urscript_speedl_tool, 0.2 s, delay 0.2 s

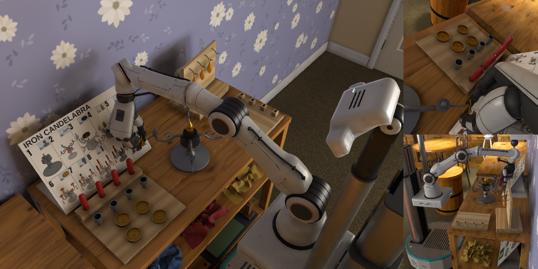R -224 1058 971, 25 94 21, -40 30 -87, 6, tips 22 47 176, 22 83 178, 9 64 89, -14 61 79, -31 59 72. Base. Camera 1154, 1 72 69, 100 -1 0

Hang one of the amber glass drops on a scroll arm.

speedl(in_tool([0.015, -0.005, 0.019, 0.00, 0.00, 0.00]), a=5)
rq_move(255)
set_thumb([0.000, 0.000, 0.000])
set_index([0.000, 0.000, 0.000])
set_middle([0.000, 0.000, 0.000])
set_ring([0.000, 0.000, 0.000])
set_little([0.000, 0.000, 0.000])
set_base([0.000, 0.000, 0.00])
